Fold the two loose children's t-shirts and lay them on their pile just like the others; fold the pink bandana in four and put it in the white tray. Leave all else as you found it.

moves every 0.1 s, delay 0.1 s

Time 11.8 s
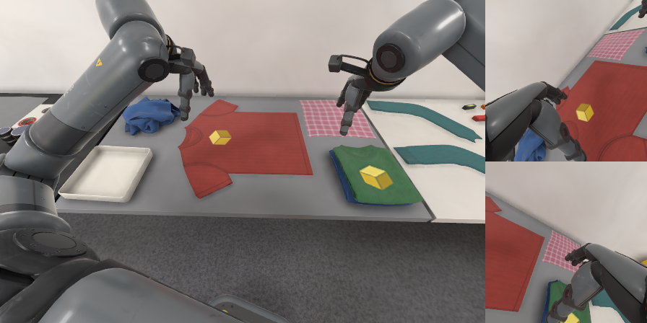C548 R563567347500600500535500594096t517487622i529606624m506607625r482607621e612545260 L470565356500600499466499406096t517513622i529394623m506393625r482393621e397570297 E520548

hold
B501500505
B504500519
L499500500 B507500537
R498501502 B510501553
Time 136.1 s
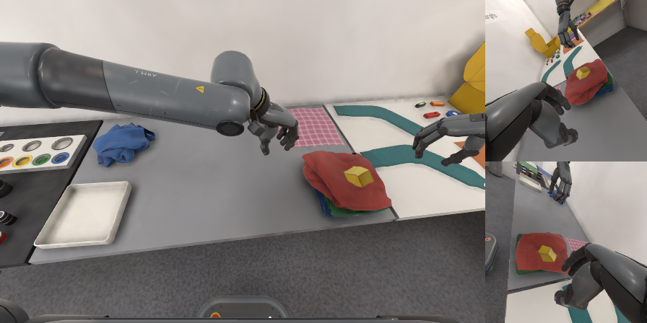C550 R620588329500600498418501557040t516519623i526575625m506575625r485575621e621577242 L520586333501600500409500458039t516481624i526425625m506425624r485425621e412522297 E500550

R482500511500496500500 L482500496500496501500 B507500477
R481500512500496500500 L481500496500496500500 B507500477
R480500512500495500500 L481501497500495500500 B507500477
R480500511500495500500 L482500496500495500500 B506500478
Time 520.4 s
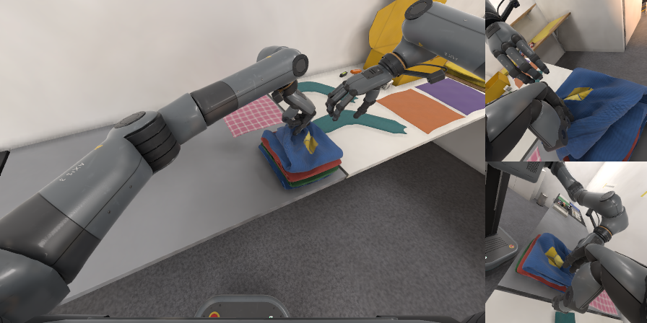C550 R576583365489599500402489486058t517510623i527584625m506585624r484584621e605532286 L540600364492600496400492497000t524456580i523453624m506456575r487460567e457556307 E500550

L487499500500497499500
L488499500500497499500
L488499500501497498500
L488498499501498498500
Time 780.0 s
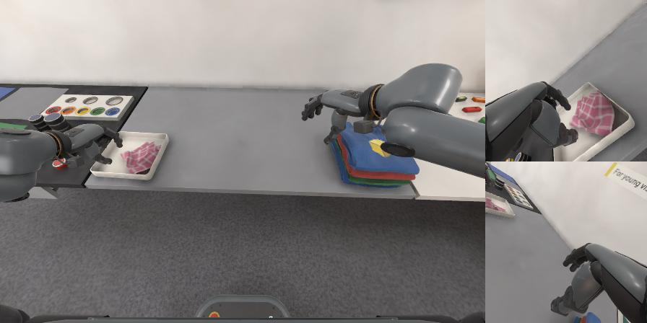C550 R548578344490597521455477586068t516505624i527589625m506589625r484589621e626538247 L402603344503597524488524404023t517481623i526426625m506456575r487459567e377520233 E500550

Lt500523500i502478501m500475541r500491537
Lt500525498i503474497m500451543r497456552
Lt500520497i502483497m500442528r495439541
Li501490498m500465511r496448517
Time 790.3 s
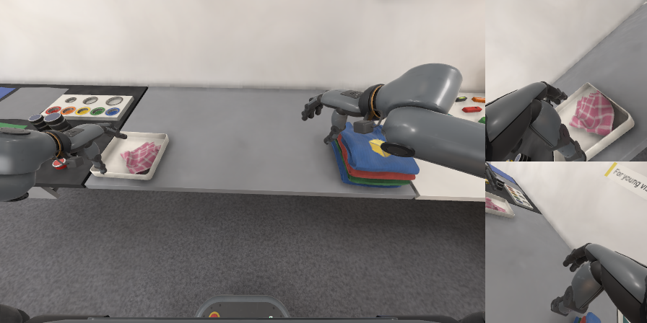C550 R548578344490597521455477586068t516505624i527589625m506589625r484589621e626538247 L402603344503597524486524404096t516513622i529395624m506394624r482394622e377520233 E500550

L501500500499504500500m500503500r500501499
L500500500499506501500t500499500i500503501m500501500r500503499
L500499501499507501500t500491503i499507502m500503501r500506500
L500500501498507501500t500499500i500504500m500502500r500502500
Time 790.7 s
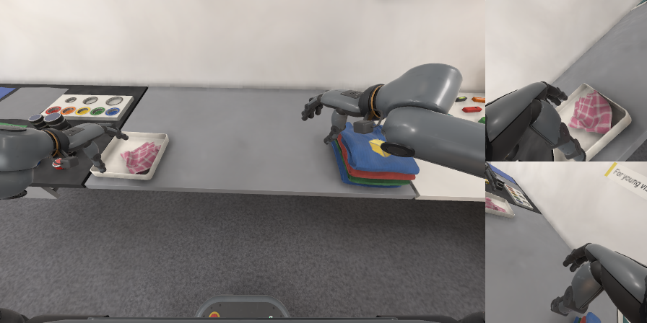C550 R548578344490597521455477586068t516505624i527589625m506589625r484589621e626538247 L402603344504597522478522405096t517510623i529398625m506397624r482398621e377519234 E500550

L501500501498508501500t500495501i500504500m500505500r500505500
L501500501499508500500t500496500i500502499r500504500
L501500501499507500500t500495500i500504500m500505500r500505500e504494507
L500500502499507501500t500496500i500504500m500505500r500505500
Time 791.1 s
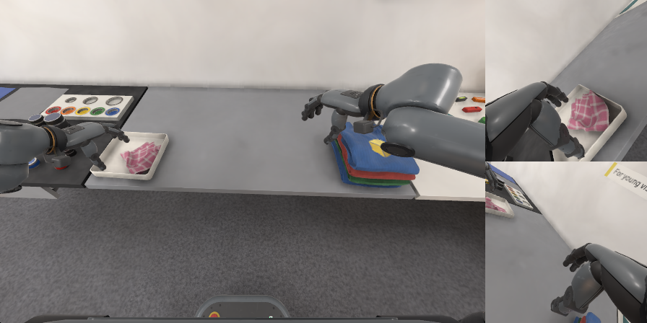C550 R548578344490597521455477586068t516505624i527589625m506589625r484589621e626538246 L402603344506598520469520407086t517505624i528403625m506401625r483403621e378518236 E500550

L502501501498508501500t500496500i500505500m500505500r500505500
L501500502498508501500t500496500i500504500m500505500r500505500
L501501501499507500500t500496500i500504500m500505500r500505500
L501501501499507500500t500496500i500504500m500505500r500505500
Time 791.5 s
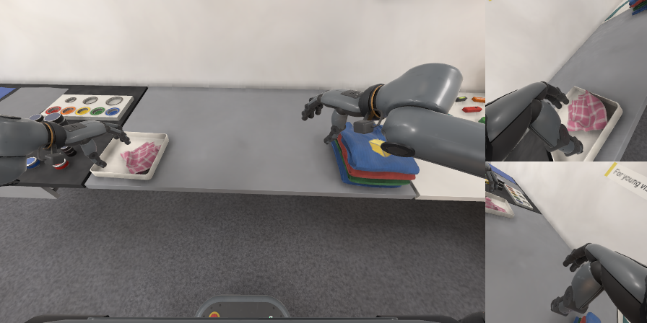C550 R548578344490597521455477586068t516505624i527589625m506589625r484589621e626538246 L403603345506598516457517412073t517499624i528409625m506407625r484410621e380514241 E500550

L501501502498507501500t500496500i500504500m500505500r500505500e501502508
L501501502498507501500t500496500i500504500m500505500r500505500
L501502502499508501500t500494500i500505500m500505500r500505500
L501501502499508501500t500496500i500505500m500505500r500505500
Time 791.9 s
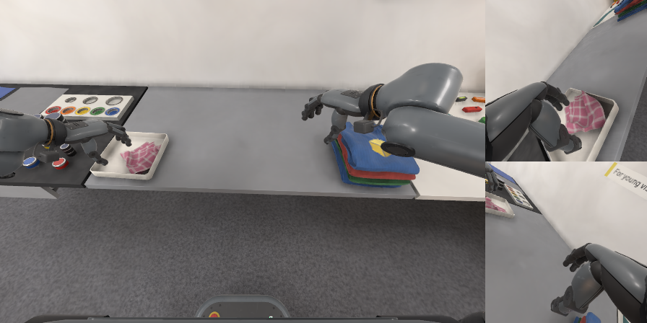C550 R548577344490597521455477586068t516505624i527589625m506589625r484589621e626538246 L403603345507599513447515417063t517494624i527414625m506414625r484416621e380515244 E500550

L501501502499507500500t500494500i500505500m500505500r500505500
L502501502499507500500t500496500i500505500m500505500r500505500
L502502502498507501500t500494500i500505500m500505500r500505500
L502502502498508501500t500496500i500505500m500505500r500505500
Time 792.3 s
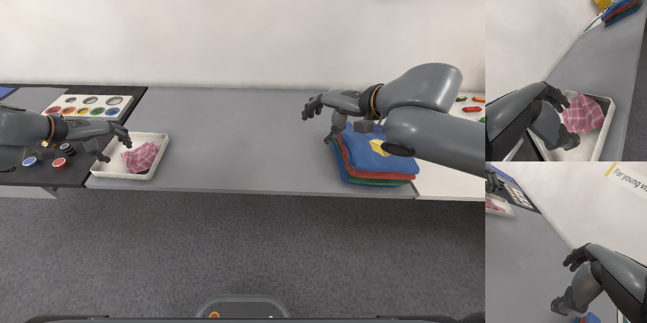C550 R548577344490597521455477586068t516505624i527589625m506589625r484589621e626538247 L404604346508599510438513423051t517488624i527420625m506420625r485422621e382514248 E500550

L501503503499508501500t500494500i500505500m500505500r500505500
L501506503499509501500i500505500m500505500r500505500
L502510503498510501500t500494500i499505500m500505500r500505500
L503514503498510502500i500505500m500505500
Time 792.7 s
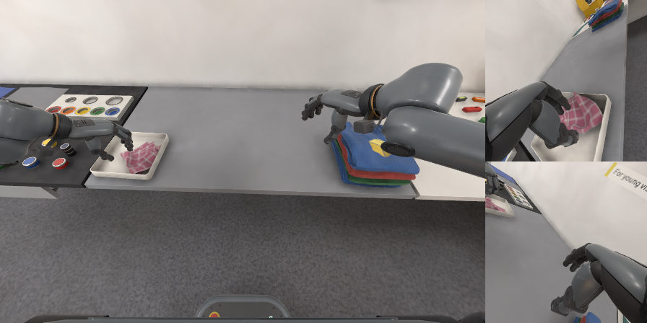C550 R548577344490597521455476586068t516505624i527589625m506589625r484589621e626538247 L405606347507599507428510432039t517482624i526427625m506426625r485428621e385513255 E500550

L503516503499509502500t500496500i500505500m500505500r500503500
L502514502499507501500t500495500
L501510501500505500500t500496499i500503499
L501505501500503500500t500488497i499507498m500503499
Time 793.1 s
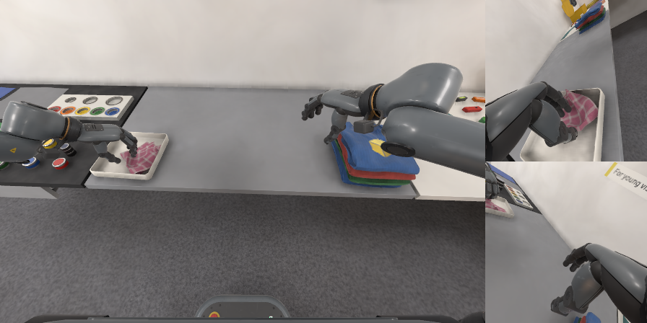C550 R548578344490597521455477586068t516505624i527589625m506589625r484589621e626538246 L406612348506600504420507441029t517477624i525432625m506431625r485431621e389515263 E500550

Lt500498500i500499500m500501500
Lt500497500i500501500m500501500
Lt500504501i500496501m500499500
L500500499
L499502498
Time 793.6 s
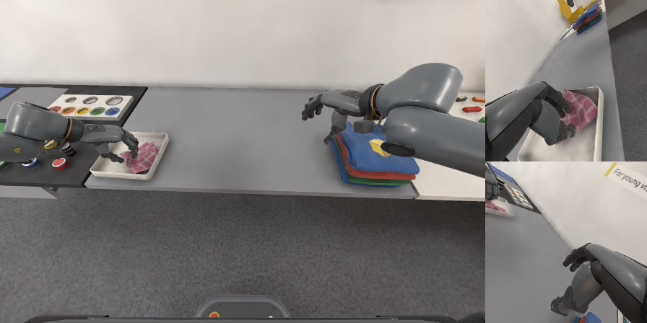C550 R548578344490597521455477586068t516505624i527589625m506589625r484589621e626538246 L406613348506600504419507442022t517472623i525434624m506433624r485431621e389516264 E500550

L499503497
L499505496
L499507497500500501500
L499509498
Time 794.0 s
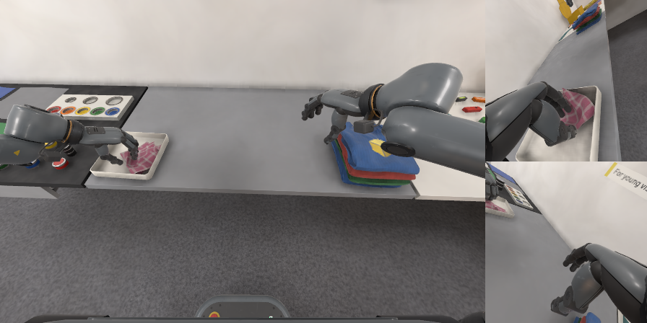C550 R548577344490597521455477586068t516505624i527589625m506589625r484589621e626538247 L405614347506600504419507442026t517474623i525432625m506432624r485431621e389517264 E500550

L499509499
L499507499
L500505500
hold
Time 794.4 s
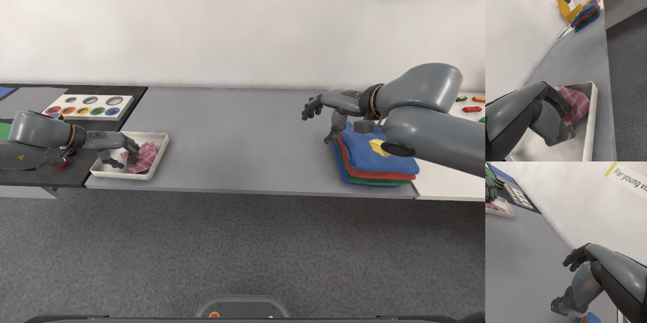C550 R548577344490597521455477586068t516505624i527589625m506589625r484589621e626538246 L405618347505600504419507442026t517474623i525432625m506432624r485431621e389518264 E500550

L500501500
hold
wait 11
L500501500
L501502500
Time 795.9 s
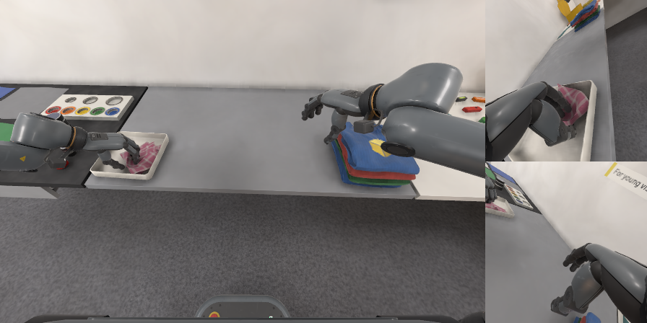C550 R548577344490597521455477586068t516505624i527589625m506589625r484589621e626538246 L405619347505600504419507442026t517474623i525432625m506432624r485431621e389518265 E500550

L501502500
L500502500500499499500
L500502500t500498500i500502500m500502500r500502500
L501503501501500499500t500494499i500503499m500501500r501506500
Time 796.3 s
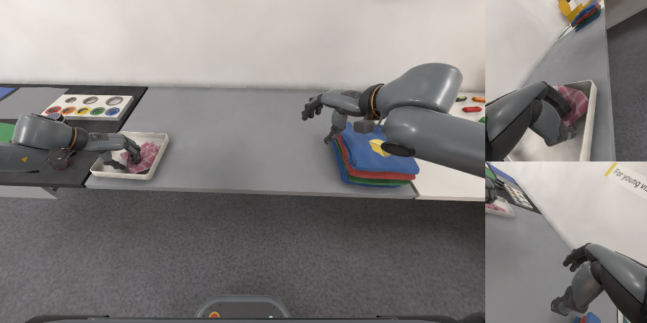C550 R548577344490597521455476586068t516505624i527589625m506589625r484589621e626538247 L405619347506600504419507442026t517474623i525432625m506432624r485431621e389519265 E500550

Lt501487497i499507498m500503499
L501502501501500499500t502476493i499512497m500506498
Lt504469488i499516495m500509497
L501500501501500499500t503476489i499514495m500508497r500502500
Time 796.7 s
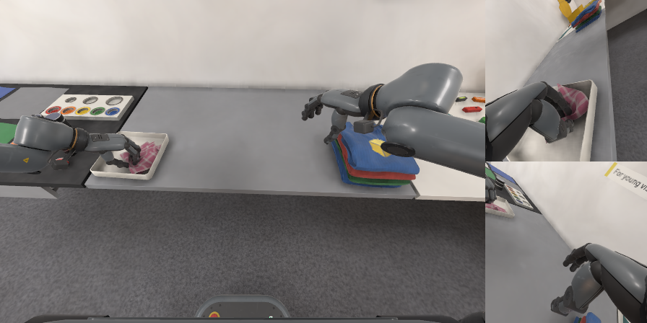C550 R548578344490597521455477586068t516505624i527589625m506589625r484589621e626538246 L406620347507600505419509442003t518458619i525441622m506437623r486437621e388519265 E500550

L502501500501500498500t503481491i499513495m500507498r500503500
L502502501i499514495m500508498r500504500
L501502501501500499500i499515495
L502502501501500499500t503480490i499516494m500509497r500503500
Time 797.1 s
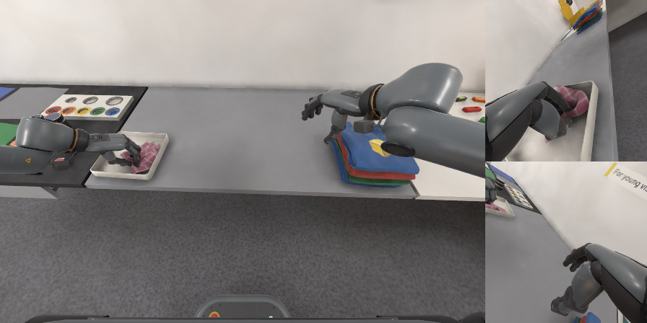C550 R548577344490597521455476586068t516505624i527589625m506589625r484589621e626538247 L406620348509599507419511442000t518456619i525441623m506438623r486441621e389519266 E500550

L502502502501500498500t503479490i499516494m500509497
L503502502502500498500t503478489i499517493r500502500
L502501502502500498500m500510497r500502500
L501502501i499518493m500510496
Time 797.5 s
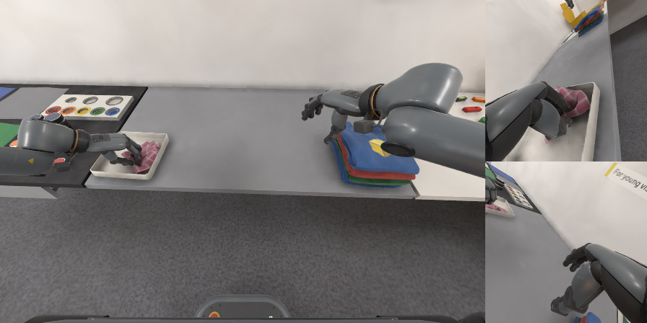C550 R548577344490597521455476586068t516505624i527589625m506589625r484589621e626538247 L407620348512599509420515442000t518456620i525441624m506439624r487443621e390519267 E500550

Lt503477489
Lt503477488m500510496r500501500
Li498519492r500501500
Lt503476488m500511496
Lr500501500
Lr500501500
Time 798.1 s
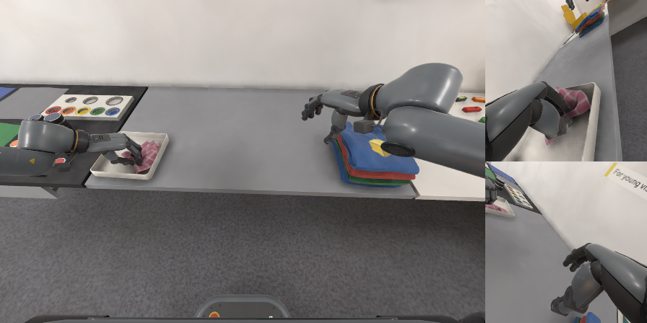C550 R548577344490597521455476586068t516505624i527589625m506589625r484589621e626538247 L408620349513599510420516442000t518456620i525441624m506440624r487445621e390519268 E500550

Li498520492m500511495
L500502500t503475487r500501500e505497505
L500499500500498500500r500501500
L501496501500496500500m500512495
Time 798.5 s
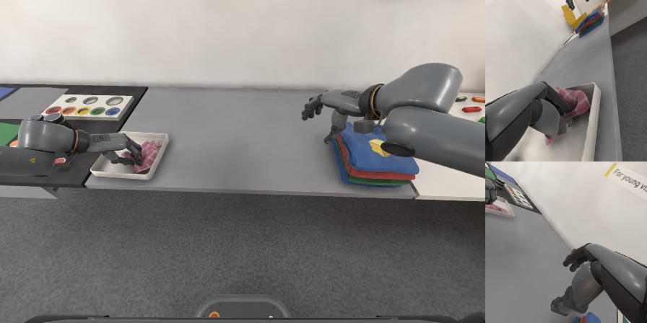C550 R548577344490597521455476586068t516505624i527589625m506589625r484589621e626538247 L408620349513599510420516442000t518456621i525441625m506440625r487446621e391518268 E500550

L500492502500494499500i498521491r500501500
L500488502501492499500r500501500
L501484503501490499500
L501482504501488498500r500501500
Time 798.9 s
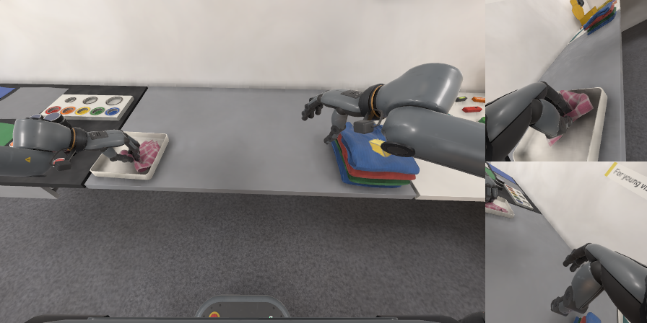C550 R548578344490597521455477586068t516505624i527589625m506589625r484589621e626538246 L408616349513598512427518434000t518456621i525441625m506441625r487447621e390516265 E500550

L500482506502487499500t504474486
L500483507502486499500
L500483508502485499500
L500483509502485499500
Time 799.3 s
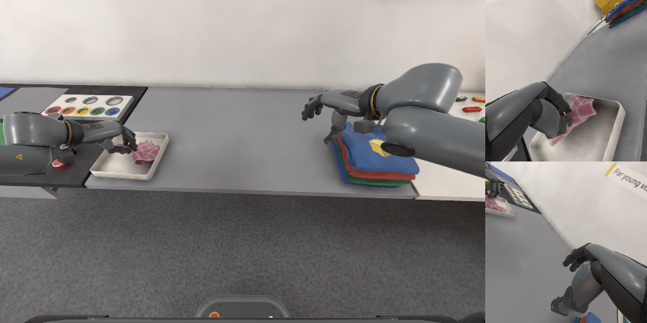C550 R548578344490597521455477586068t516505624i527589625m506589625r484589621e626538247 L408608352512598517442521421000t518456621i525441625m506441625r487447621e386514257 E500550

L500482509502485499500
L500482509502485499500
L500482508502486499500t504474486
L499483508501487499500
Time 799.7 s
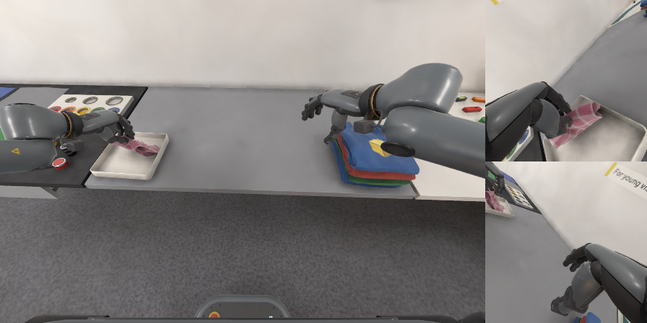C550 R548578344490597521455477586068t516505624i527589625m506589625r484589621e626538247 L408601357509597522462524411000t517456621i525441625m506441625r487447621e382515250 E500550

L499482508501488500500
L500482508501488500500
L499482508502488500500
L499483507502489500500
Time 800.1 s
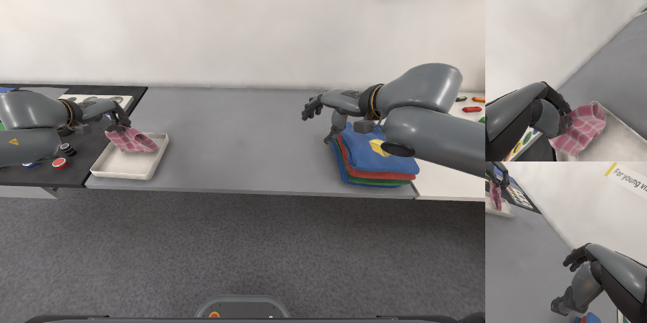C550 R548578344490597521455477586068t516505624i527589625m506589625r484589621e626538246 L408593360506597525479525406000t517456621i525441625m506441625r487447621e380517246 E500550

L499485506501490500500
L500487505501492500500m500512495
L500490504501494500500
L500494503500496500500
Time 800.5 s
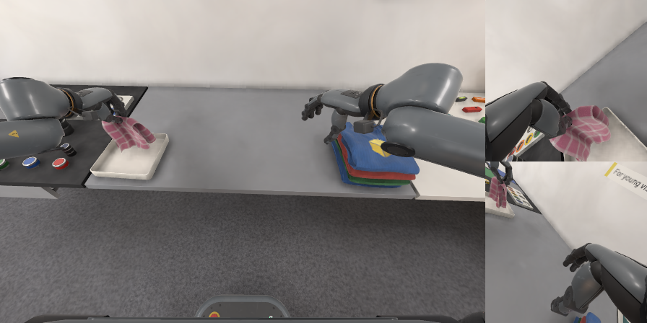C550 R548578344490597521455477586068t516505624i527589625m506589625r484589621e626538246 L407587363502596527493527404000t517456621i525441625m506441625r487447621e379518245 E500550

L500497501500498500500
hold
hold
hold
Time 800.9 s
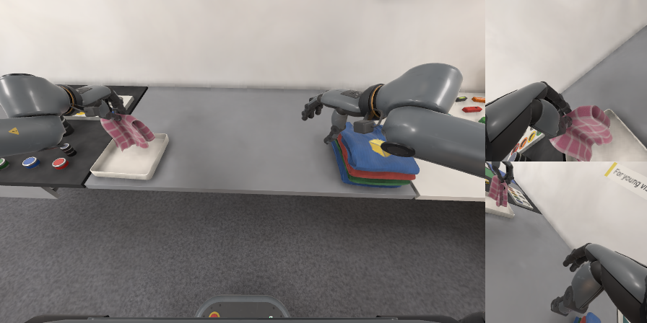C550 R548578344490597521455477586068t516505624i527589625m506589625r484589621e626538247 L407586363501596527496527404000t517456621i525441625m506441625r487447621e380517245 E500550

hold
hold
hold
hold
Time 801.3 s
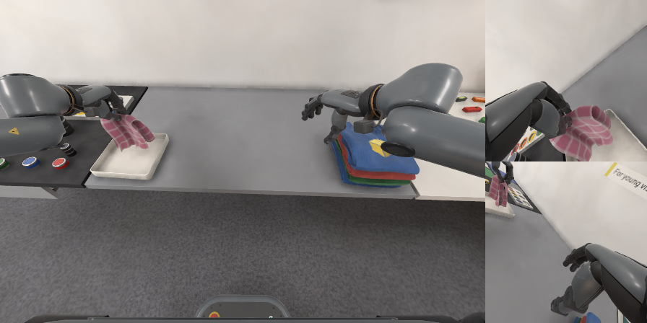C550 R548578344490597521455477586068t516505624i527589625m506589625r484589621e626538246 L407586363501596527496527404000t517456621i525441625m506441625r487447621e380517245 E500550

hold
hold
hold
hold
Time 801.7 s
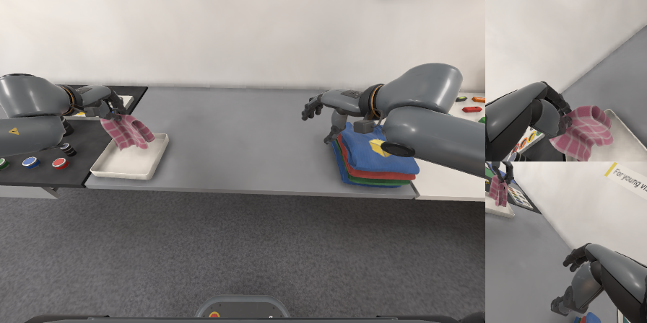C550 R548578344490597521455477586068t516505624i527589625m506589625r484589621e626538247 L407586363501596527496527404000t517456621i525441625m506441625r487447621e380517245 E500550

hold
hold
hold
hold
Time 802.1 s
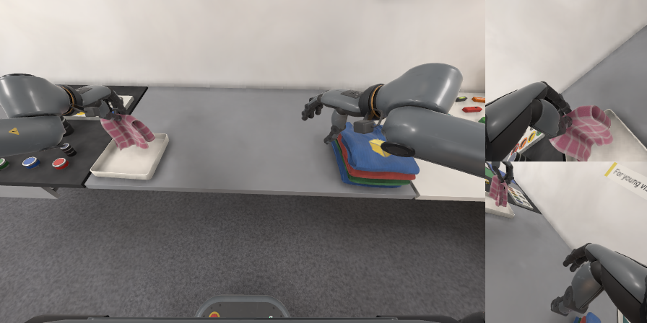C550 R548578344490597521455477586068t516505624i527589625m506589625r484589621e626538247 L407586363501596527496527404000t517456621i525441625m506441625r487447621e380517245 E500550

hold
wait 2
L500498503
L499497505
L499497508499500500500
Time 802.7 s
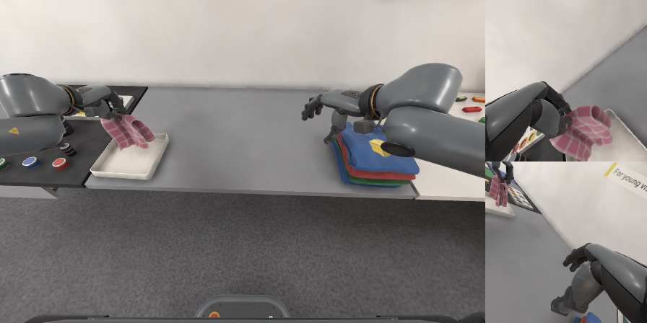C550 R548578344490597521455477586068t516505624i527589625m506589625r484589621e626538247 L407585364501596527496527404000t517456621i525441625m506441625r487447621e380517246 E500550

L498496510
L499495513499500500500
L498495516
L499496517499500500500
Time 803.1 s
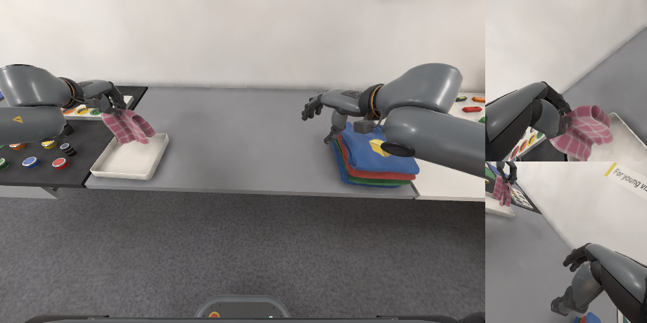C550 R548578344490597521455477586068t516505624i527589625m506589625r484589621e626538247 L406584368501597526496526404000t517456621i525441625m506441625r487447621e384513250 E500550

L499497516498500500500
L500498516
L501499518499499500500
L500500518499499500500e520493521
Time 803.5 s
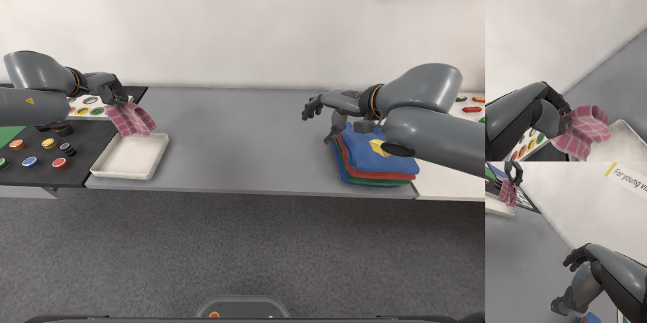C550 R548578344490597521455477586068t516505624i527589625m506589625r484589621e626538246 L406583375501597524495524403000t517456621i525441625m506441625r487447621e391507258 E500550

L500500519499500501500e520495521
L501500519499500501500e516500519
L502500518499500500500e508507516
L500501515499500500500e500512512
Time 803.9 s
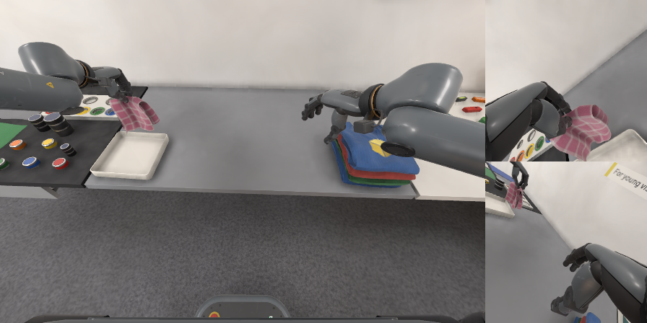C550 R548577344490597521455477586068t516505624i527589625m506589625r484589621e626538246 L406583384501598522496522403000t517456621i525441625m506441625r487447621e400505267 E500550

L499503513499500500500e498513510
L499508510e498513509
L500513508e497514508
L499513503501499500500e496510503
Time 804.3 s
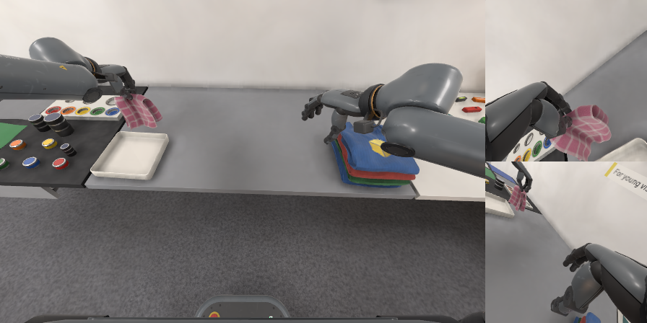C550 R548578344490597521455476586068t516505624i527589625m506589625r484589621e626538247 L406585389501598521496521402000t517456621i525441625m506441625r487447621e400510272 E500550

L499511496502500500500e493506497
L500509487503500500500e482509488
L499506482504500499500
L498505481504500499500
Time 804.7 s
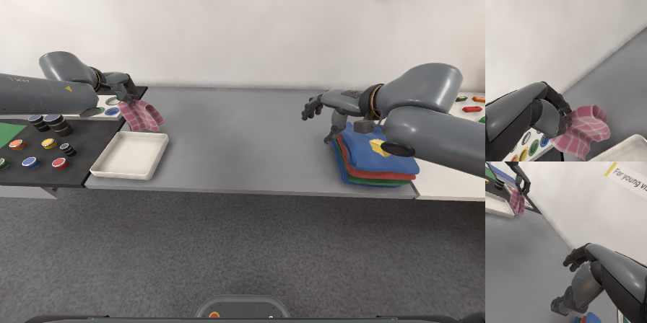C550 R548578344490597521455477586068t516505624i527589625m506589625r484589621e626538246 L406590388500597523496523403000t517456621i525441625m506441625r487447621e395514271 E500550

L498505482504500500500
L500504483504501500500
L501505483504501500500
L500506483504500499500
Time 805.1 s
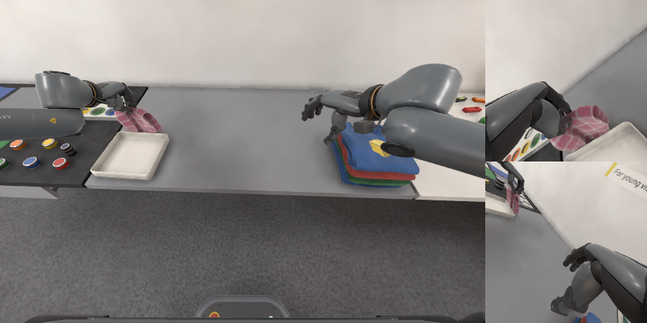C550 R548578344490597521455477586068t516505624i527589625m506589625r484589621e626539246 L406592380501596529496529404000t517456621i525441625m506441625r487447621e387519262 E500550

L499506483504500499500
L499507483503501500500i498521491
L500507484502501500500
L499508485502500499500r500501500
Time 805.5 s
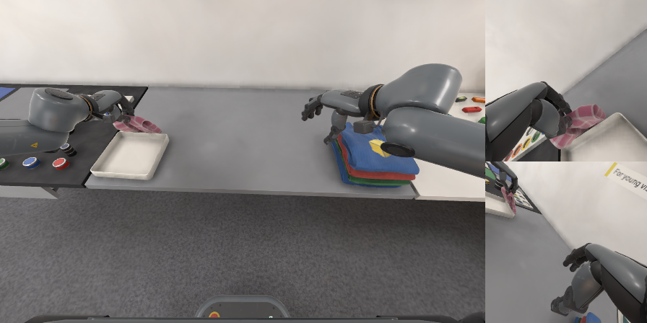C550 R548578344490597521455477586068t516505624i527589625m506589625r484589621e626539247 L406595373501594534496535406000t517456621i525441625m506441625r487447621e383520256 E500550

L499509485503500499500
L499509486503500500500
L499510486502500500500
L500510486
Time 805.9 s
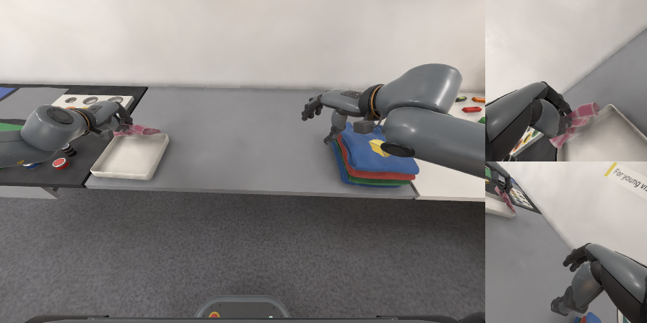C550 R548578344490597521455477586068t516505624i527589625m506589625r484589621e626539247 L405599367502592539496539408000t517456621i525442625m506441625r487448621e380522251 E500550

L500510486501500500500
L500511487
L499511487499500500500
L499511487e500498497
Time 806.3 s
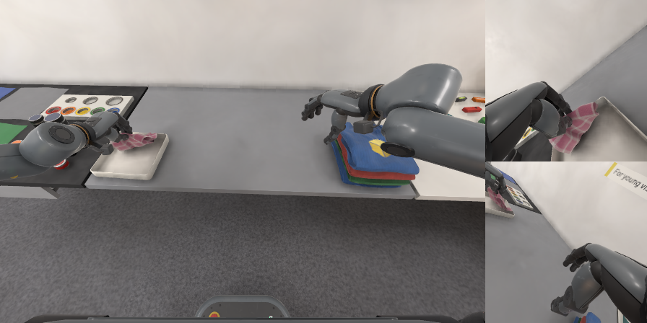C550 R548578344490597521455477586068t516505624i527589625m506589625r484589621e626539247 L405603361501592540496540409000t517456621i525442625m506441625r487448621e379523248 E500550

L500511488498501500500e501496499
L500511489e501497500
L499512489498500500500e501498500
L499512490496499500500
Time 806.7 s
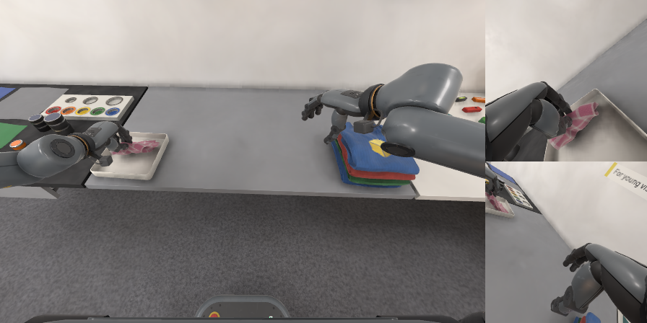C550 R548578344490597521455476586068t516505624i527589625m506589625r484589621e626538247 L405608355502592538496538408000t517456621i525442625m506441625r487448621e379522247 E500550

L499512490494500500500
L500511491494500500500
L500510493495500500500
L500507496496500500500
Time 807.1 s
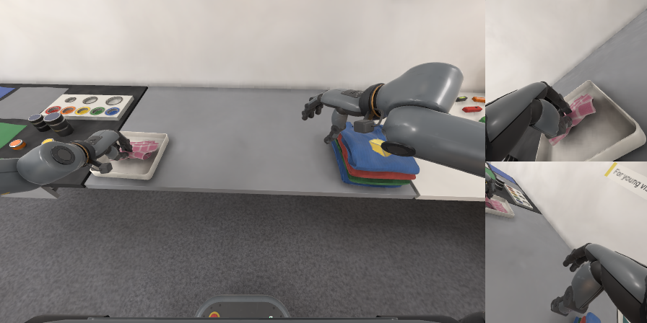C550 R548577344490597521455477586068t516505624i527589625m506589625r484589621e626538246 L405613351502595532496532405000t517457621i525442625m506441625r487448621e379521247 E500550

L499505497
L500502498499500501500
L500501499
L500500500500500500500
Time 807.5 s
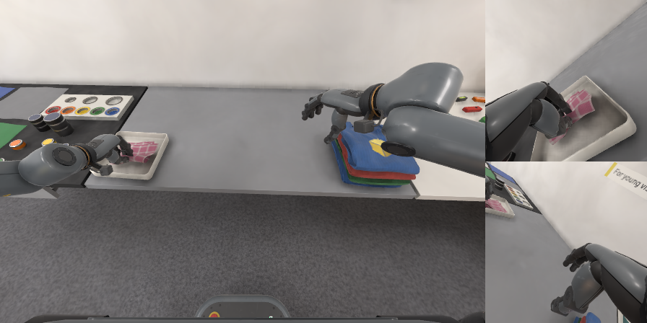C550 R548577344490597521455477586068t516505624i527589625m506589625r484589621e626538246 L405616349501596528496528404000t517457621i525442625m506441625r487448621e380520248 E500550

L500500500
hold
hold
L500501500499500500500
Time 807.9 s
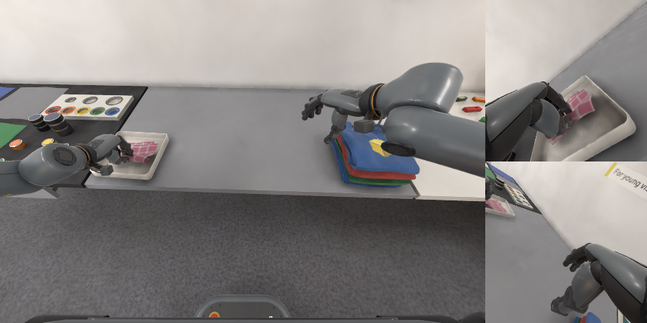C550 R548577344490597521455477586068t516505624i527589625m506589625r484589621e626538246 L405616349501596528496528404000t517457621i525442625m506441625r487448621e380520248 E500550

L500503500498500500500
L500504499497500500500
L500504499496500501500
L500504500495500501500
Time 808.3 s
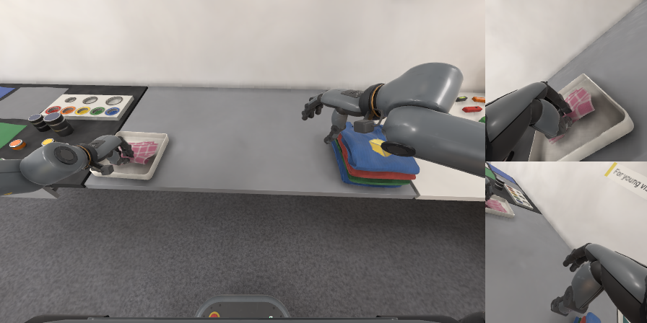C550 R548577344490597521455477586068t516505624i527589625m506589625r484589621e626538246 L405617349501597524496524403000t517457621i525442625m506441625r487448621e380520249 E500550

L500505500495500500500t505473486
L500504500495500500500
L500503499496500500500
L500501499497500500500t503481491i499516493m500509496r500498500
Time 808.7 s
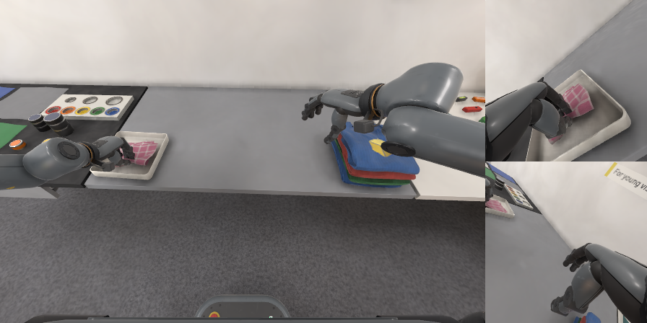C550 R548577344490597521455477586068t516505624i527589625m506589625r484589621e626538246 L405619348501599517496517402000t517456621i525441625m506441625r487448621e382517253 E500550

L500500499497500500500t501497499i499506498m500504498r500495500
L500500498497500500500t500510502i500498499m500498499r499492499
Li500499500m500499500r499494500
L500500498498500501500t500515502i501493500m500494500r499492500
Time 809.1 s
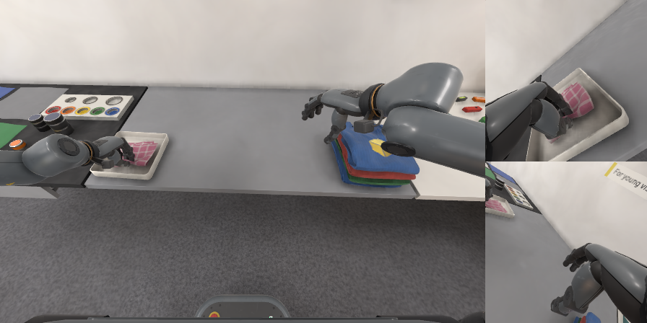C550 R548577344490597521455477586068t516505624i527589625m506589625r484589621e626538246 L405619347501599513496513401003t517461622i525442624m506441624r486442621e384516254 E500550

L500500498497500501500t500507501i500496500m500497500r500496500
L500499498497500500500t500507501i501494500m500495500r499494500
L500500498498500500500t500503500i500497500
Lt500502500
